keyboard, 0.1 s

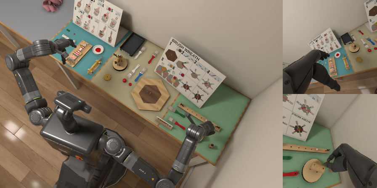R 356 1267 290, 3 100 2, 90 -3 43, 0, tips 15 39 125, 16 55 126, 6 44 68, -10 42 60, -21 40 55. L -409 1048 667, 0 100 0, -37 0 -93, 96, tips 15 12 123, 21 -106 124, 4 -106 125, -13 -107 122, -28 -104 102. Base. Camera 1419, 0 93 38, 100 0 0

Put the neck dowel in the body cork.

R> f4 s5 L> s1
